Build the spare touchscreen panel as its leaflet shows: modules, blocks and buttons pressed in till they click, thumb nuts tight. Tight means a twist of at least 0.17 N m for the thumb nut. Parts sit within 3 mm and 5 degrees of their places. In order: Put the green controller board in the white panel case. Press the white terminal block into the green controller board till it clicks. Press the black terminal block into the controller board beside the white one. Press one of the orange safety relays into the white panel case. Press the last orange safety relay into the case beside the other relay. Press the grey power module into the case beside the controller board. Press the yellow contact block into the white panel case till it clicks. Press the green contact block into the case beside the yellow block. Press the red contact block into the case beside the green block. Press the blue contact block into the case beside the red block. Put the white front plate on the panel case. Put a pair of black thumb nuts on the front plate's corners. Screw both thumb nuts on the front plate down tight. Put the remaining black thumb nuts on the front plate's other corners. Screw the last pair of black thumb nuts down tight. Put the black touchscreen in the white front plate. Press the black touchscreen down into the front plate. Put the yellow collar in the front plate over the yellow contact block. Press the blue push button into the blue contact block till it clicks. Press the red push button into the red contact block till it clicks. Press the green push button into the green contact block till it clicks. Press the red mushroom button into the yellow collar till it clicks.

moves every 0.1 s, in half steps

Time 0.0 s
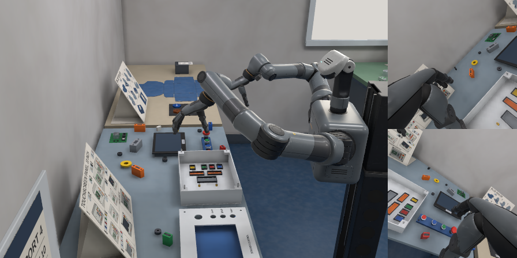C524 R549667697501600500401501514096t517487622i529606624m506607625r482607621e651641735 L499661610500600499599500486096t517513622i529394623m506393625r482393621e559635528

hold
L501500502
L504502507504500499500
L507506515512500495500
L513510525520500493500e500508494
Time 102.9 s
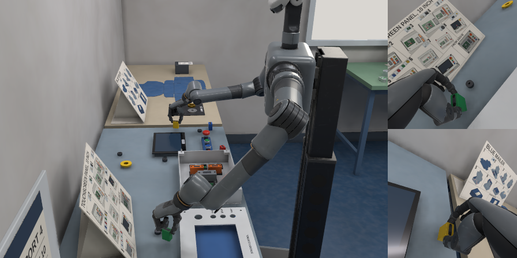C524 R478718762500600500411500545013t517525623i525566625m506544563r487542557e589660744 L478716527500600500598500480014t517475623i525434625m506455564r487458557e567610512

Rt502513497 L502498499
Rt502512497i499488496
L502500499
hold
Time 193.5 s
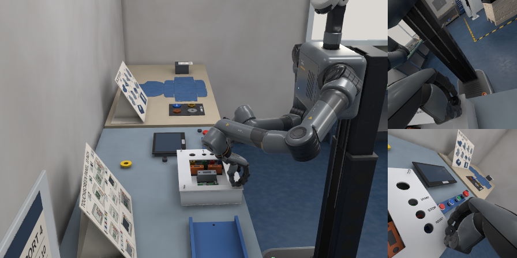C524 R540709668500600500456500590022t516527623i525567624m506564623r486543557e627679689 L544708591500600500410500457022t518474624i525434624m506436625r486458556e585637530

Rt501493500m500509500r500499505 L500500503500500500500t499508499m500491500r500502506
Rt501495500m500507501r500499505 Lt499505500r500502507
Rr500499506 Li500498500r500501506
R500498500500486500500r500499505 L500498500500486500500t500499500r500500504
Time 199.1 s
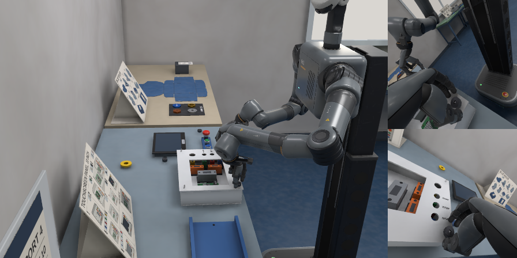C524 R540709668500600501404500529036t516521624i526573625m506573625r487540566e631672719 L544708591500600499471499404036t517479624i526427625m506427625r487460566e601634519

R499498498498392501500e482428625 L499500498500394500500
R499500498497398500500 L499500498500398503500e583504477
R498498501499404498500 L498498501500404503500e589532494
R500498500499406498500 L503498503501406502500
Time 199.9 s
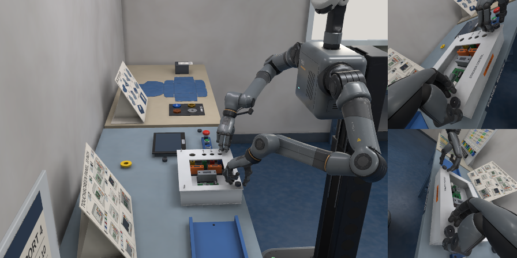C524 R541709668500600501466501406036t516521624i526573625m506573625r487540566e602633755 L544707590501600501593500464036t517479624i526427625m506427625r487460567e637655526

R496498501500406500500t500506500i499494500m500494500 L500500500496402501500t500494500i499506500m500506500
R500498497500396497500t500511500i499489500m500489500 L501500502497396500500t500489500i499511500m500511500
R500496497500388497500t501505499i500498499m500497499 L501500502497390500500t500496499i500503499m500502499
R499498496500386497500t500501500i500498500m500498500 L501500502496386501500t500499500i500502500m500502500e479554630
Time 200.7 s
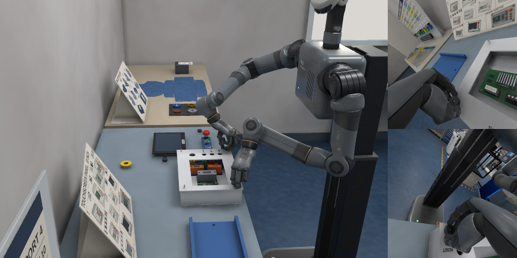C524 R540710668500600499592500462017t517530623i525565624m506563624r487540566e572635736 L544708590500600501540499592019t517471623i525436624m506436624r487460566e635679576

R502500499502590499500i499493498r500500497 L502500499498590501500t501497500i500502500m500501500r500500501
R503500500500614500500i499491498m500496499r500500497 L503500497501612502500t501492498i500504499m500503499r500500498
R500500500498614501500i499492498r500500497 L503500500500614500500t501487497i500505498m500505498e530452368
R500500500498610501500t503511497r500500497 L500500500501610502500t500489497i499507498
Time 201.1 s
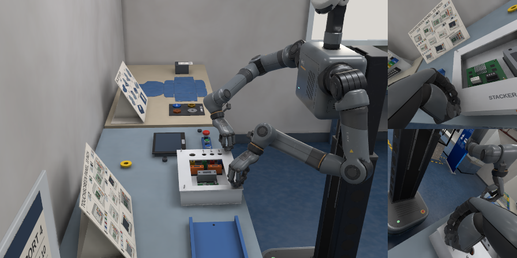C524 R540710668500600501540501409016t516530623i525564625m506561624r487541561e586633748 L544708590500600499592500539017t518470623i525436625m506438624r487460564e642672551

R500502500498606501500r500500497 L497498500503606500500t500489497i499508498m500505499r500500497
R500502500497600500500e581512528 L498498501503600500500e475420386
R502500499497594500500r500501498 L498498501503596500500r500500497
R502500496498594501500e593564495 L498498501503596500500r500500497
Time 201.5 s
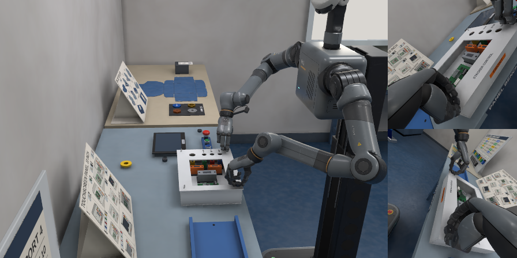C524 R540710668501600501465501406016t516530623i525564625m506561624r487541558e602635754 L544708590500600499593500464016t517470623i525437625m506439624r487460561e637655526

R502500496498594501500 L498498501503596500500
R500500497497596503500i500494498r500501499 L498498501503594500500m500504498r500499497
R500500497500596503500 L497498500502594499500e403416469
R500500497500596503500 L497498500502594499500
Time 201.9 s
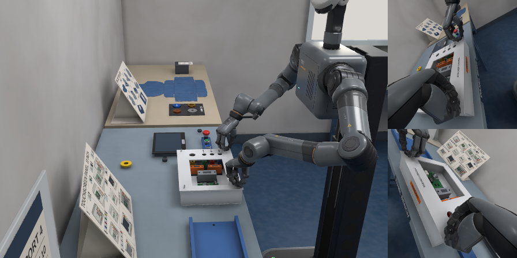C524 R540710668501600500412501452016t516530623i525563625m506561624r487542557e623655744 L544708591500600499546499411016t517471623i525438625m506439624r487459557e618635513

R500500497500600503500 L498498501503600497500t501488497i500505498r500499499
R500500497501606502500 L497498503503608497500
R497500497500612500500 L498496504504614499500
R497500497500616500500t503511497r500501499e494556359 L498496504503616497500t500489498m500503499r500499500
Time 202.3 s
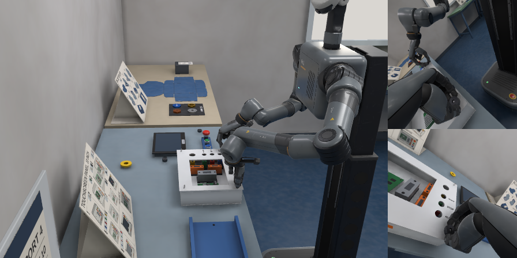C524 R540710668501600499405501530016t516530623i525563624m506561624r487542557e633673718 L544709590499600500469499405016t517470623i525437624m506439624r487458556e600633518

R497498497501618502500t501505499i500498499m500499499 L500498506502616499500t500495499i500503499m500502499
R497498497501616502500t501500500i500501500m500501500r500499500 L500496506502616499500t500501500i500499500m500500499r500501500
R499498496500582500500t500499500r500499501 L500496506500584497500m500499500r500501500
R499498496502534499500t501499500i500502500m500502500 L500498506499536498500t500501499i500498500m500498500
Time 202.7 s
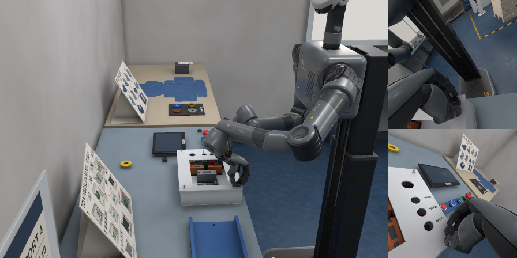C524 R540709668500600499453501588019t515528623i525564624m506563624r487542557e628679691 L544708591500600501411500454019t517473624i525436624m506438623r487458557e585636529

Rt501498500i500503500m500502500 L501498504t500501499i500498500m500497500
Rt501497500i500504500m500503500 Lt500503500i500496500m500496500
Rt501493500i501507500m500510500r500499504 Lt500507500i501492500m500491501r500501504
R500500500t501495500m500508500r500499505 Lt500508500r500501505
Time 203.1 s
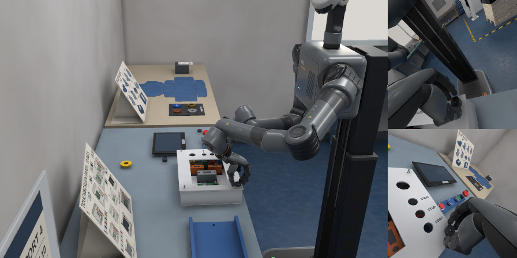C524 R540709668500600500456500590027t516524623i526569624m506567624r487542558e627679689 L544708591500600500410500457028t517476623i526431624m506433624r487458557e584636530

Rr500499505 Lt500504500m500494501r500501505
R500500503500486500500r500499505e502500524 L500500500500486500500r500501506
R500498503500442500500r500499504 L500498500500442500500t500499500
R500498503500402500500i500501500r500500503 L499496498500402500500r500500504
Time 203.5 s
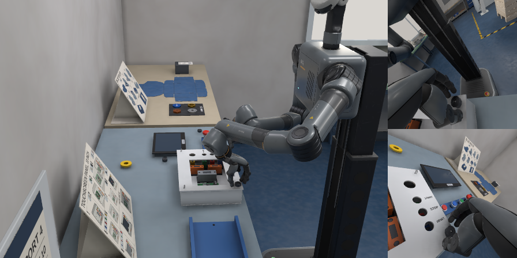C524 R540709668501600500439500579035t517521623i526572624m506573624r487540565e629678697 L544708591500600500420500440037t517480623i526427624m506427625r487460565e587636527

R501496502500386500500r500500502e526470637 L500496497498386501500
R503498500500384500500 L500498497498384501500
R500500500498390501500e500440633 L499498498501388502500
R498500501497394500500 L499500498501394502500
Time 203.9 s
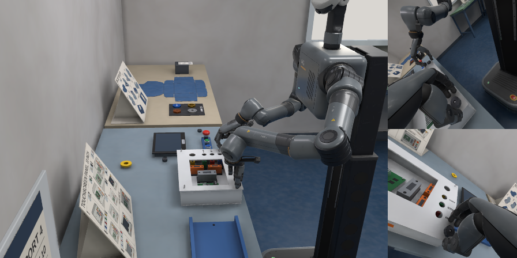C524 R540709668500600501400500506035t517521623i526573624m506573624r487540567e631669726 L544708590500600499493499400037t517480623i526427624m506427625r487460567e605633516

R500498500499400498500 L500502500500400500500e584508479
R500498500498406501500 L501500502500404503500
R499498498497406500500 L501498502500404503500e590558514
R499498498499404498500 L501498504500406503500
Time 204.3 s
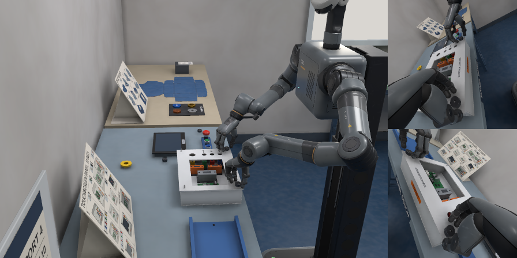C524 R540709667500600501423501436035t517521623i526573624m506573624r487540567e619651748 L544708591501600500562499422037t517480623i526427624m506427625r487460567e623639515

R497498503499404498500 L500500500500404503500
R495498504499408498500 L499500498500404503500
R495498504499410498500e413444500 L499500498497406503500m500501500
R498498501499404498500t500505500i500495500m500495500 L500500500496402501500t500495500i499505500m500506500
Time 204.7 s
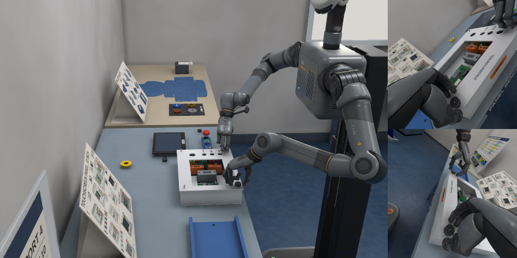C524 R540710668500600501484501401036t517521623i526573624m506573624r487540567e598632754 L544708590500600501598500482037t517480623i526427624m506427625r487460567e640660531

R500496497499394498500t500511500i499489500m500489500 L501500502497394500500t500489500i499511500m500511500
R500498497500388497500t500502500i500497500m500498500 L500500500497388500500m500505500
R499500496500386497500t500504500i500499500m500499500r500500499 L500500500497386500500t500497500i500505500m500505500
R499500496500384497500t501508498i500497499m500497499r500500497 L500500503497384500500t500501500i500500499m500501500e461542634
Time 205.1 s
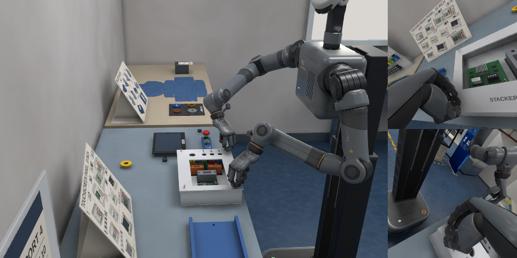C524 R541710668499600500562501421024t517527623i525568624m506568624r487540567e582635744 L544708590500600501579499561020t517472623i525436625m506435625r487460567e641676559

R499500496502382499500t501514497i500494499m500493498 L501502502496382498500t501496499i500502499m500504499r500500499
R500500497502436499500t500497501i500499501m500499501r500500501 L501502502497436500500t501491498i500504499m500505498r500500497
R500500497502530499500t499497501i500501501m500502501 L501502502497530500500t501489497i500505499m500505497
R503500497500594500500t499502499i500498499m500499500r500500501 L502500499498594501500i500505499m500506498r500500497e537482391
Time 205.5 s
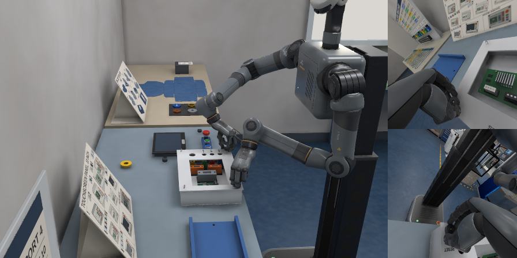C524 R540710668500600500586500449020t517529623i525567625m506565624r487540566e575636738 L544709590500600500552500586017t517471623i525437624m506438624r487460564e636678572

R502500499500614500500t500510497i500495498m500496498r500500497 L502500499500614500500t500490498i500505499m500506498r500500497
R500500500500614500500t501513497i499493498m500493498 L502500499502614499500r500500497e529450366
R499500498497610500500r500500497 L500500497503610500500r500500497
R499500498498604501500r500500497 L500500497501604502500t500490497r500500497
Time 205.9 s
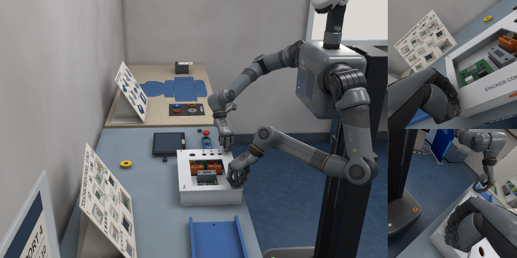C524 R540710668501600501518501402016t516531623i525565624m506562624r487540563e591633750 L544708590500600500599500517017t517471623i525438624m506438624r487460561e642668543

R502500499498598501500m500496499e580512527 L499500498501598502500e473420387
R500500497497594503500r500500497e593544511 L499500498503596500500m500506498r500499498
R499500496497594503500r500500497 L497500500503596500500
R499500496498596501500 L497500500502596499500
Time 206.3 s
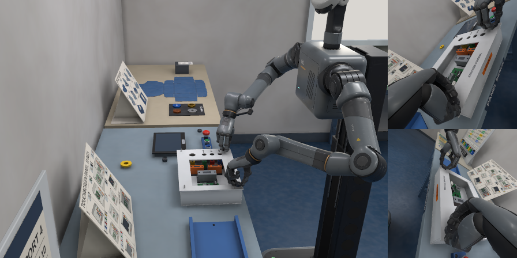C524 R540710668501600501448501415016t516530623i525564624m506562624r487540559e609640753 L544708591500600499584500446017t517471623i525438624m506438624r487459558e632649521

R499500498498596501500e605608438 L497500500502596499500t500489497r500499499
R497498497500596503500r500501499 L496500498503594497500e406420472
R497498497500596503500 L496500498503592497500
R499500498500600503500t503513497r500501499 L496498498503600500500
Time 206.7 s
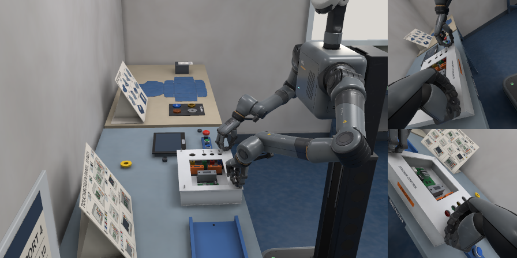C524 R541710668501600499404501471016t516530623i525564624m506562624r487541558e629662737 L544708591500600499528499404017t517471623i525438624m506438624r487458557e613632513

R497500497501608502500e534574375 L496498501503608500500
R496500498503614500500r500501499 L495498504503614497500
R496500498501616502500t502510497i500496499m500497499 L495498504503616497500t499491498i500504499m500505498r500499499
R496500498500616500500t501505499i500498500m500499500e462534380 L497498505502618499500t500496499i500502499m500502499
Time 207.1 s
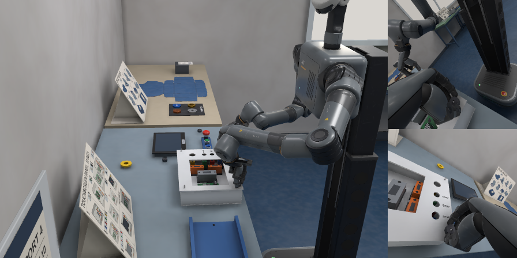C524 R541710668500600500415500552016t516530624i525564624m506562624r487542557e634676708 L544709590499600500447500415017t518471623i525438624m506438624r486458557e595635521

R497498500500612500500t501500500i500501500m500501500r500499501e443522394 L498498507500614500500t500501500i500499500m500499500r500501500
R497498500503578500500t500499500i500501500m500501500 L498498507499578498500i500499500r500501501
R499498498503532500500t501499500i500503500m500502500 L498498504499532498500t499501500i500499500m500497500
Rt501499500i500503500m500503500 Lt499502500i500499500m500497500
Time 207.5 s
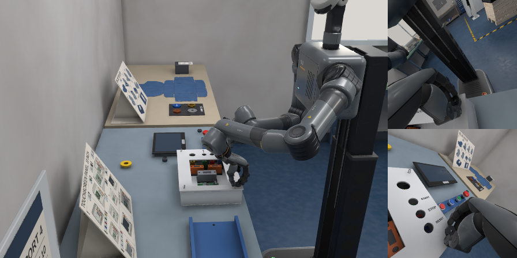C524 R540710668500600500456500590021t515527624i525566624m506564624r487541558e626679692 L544709591500600500410500457021t518473623i525435625m506437624r487458557e584636530

Rt501497500i500505500m500505500 Lt500504500i500496500m500494500
Rt501493499i501507500m500508500r500499504 Lt500507500i501492500m500491500r500501504
Ri500505500m500507500r500499506 Lt500505500r500501505
Rt500496500r500499506 Lr500501505
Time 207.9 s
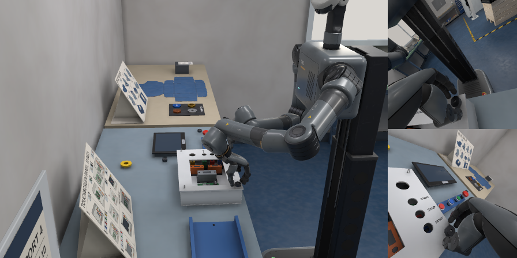C524 R540710668500600500456500590034t517521623i526572624m506571624r487540561e626679692 L544708591500600500410500457034t517479623i526428625m506428624r487459560e584636530

R500500500500498500500t500499500r500500505 L500500500500498500500r500501505
R501498502500460500500 L502498499500460500500r500501504
R500494503499414498500e528486605 L502494499500414500500r500500503
R501494502499390498500r500500501 L502494499500390500500
